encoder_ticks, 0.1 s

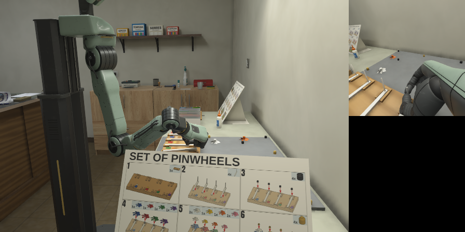R joints 34 8 117 54 -105 -6, 505 -44 81, -8 61 -79, 99 17 2, 0, tips 23 45 129, 25 64 130, 9 53 79, -14 50 71. Torso joints 567. Base. Camera 476 -1281 498, -5 97 -22, 100 5 -2
2435,2134,3383,2664,850,1980,0,23,45,129,25,64,130,9,53,79,-14,50,71,567,0,0,2048

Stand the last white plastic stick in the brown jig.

2439,2126,3386,2669,855,1973,0,23,48,127,25,61,129,9,53,79,-14,50,70,567,0,0,2048
